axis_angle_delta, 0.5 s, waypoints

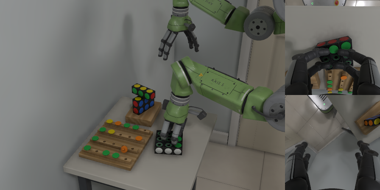R 460 -260 966, 0 0 -100, 65 76 0, 126, tips 18 -74 147, 18 74 147, -18 74 147, -18 -74 147. L 387 81 810, 13 0 -99, 4 100 0, 17, tips 19 19 130, 18 -14 131, -18 -13 129, -18 12 129. Base. Camera 156 949 1518, 31 -80 -52, -94 -35 -2

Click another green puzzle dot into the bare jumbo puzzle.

right middle: 0.0 0.0 0.0
left position: 0.0 0.0 0.0; gripper: 2.4; thumb: 0.0 0.3 -0.1; index: 0.0 -0.4 0.0; middle: 0.0 -0.4 0.0; ring: 0.0 0.4 0.0
base: 0.0 0.0 0.0
